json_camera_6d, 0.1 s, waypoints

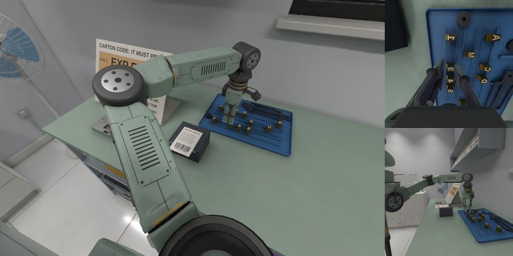R 155 -45 639, -1 69 72, 44 -65 62, 24. Base. Head 21 46. Camera 1319, 0 -69 -73
{"arm": {"position": [0.155, -0.045, 0.639], "rotation": [-0.899, -0.321, 0.297, 0.437, -0.648, 0.624], "gripper": 0.024}, "base": [0.000, 0.000, 0.000], "head": [0.360, 0.811]}

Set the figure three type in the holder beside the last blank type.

{"arm": {"position": [0.162, -0.042, 0.643], "rotation": [-0.894, -0.326, 0.307, 0.447, -0.650, 0.614], "gripper": 0.024}, "base": [0.000, 0.000, 0.000], "head": [0.356, 0.811]}
